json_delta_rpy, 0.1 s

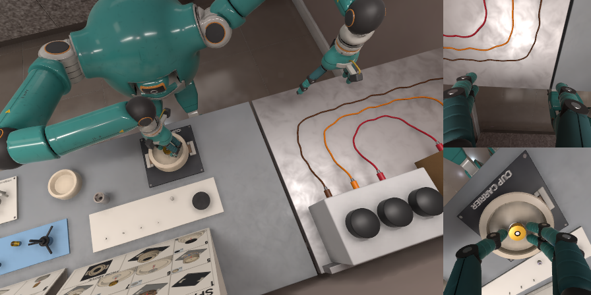R 384 -22 67, 5 3 -100, 58 81 5, 30, tips 0 -25 146, 12 23 146, -12 23 147. L 388 483 207, 0 0 -100, 0 -100 0, 126, tips 0 75 145, 12 -74 147, -12 -74 147. Base. Camera 727 82 840, -35 8 -93, 29 96 -3

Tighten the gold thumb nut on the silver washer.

{"right": {"position": {"x": 0.4, "y": 0.4, "z": 0.0}, "rotation": {"roll": -0.1, "pitch": 0.0, "yaw": 12.8}}}
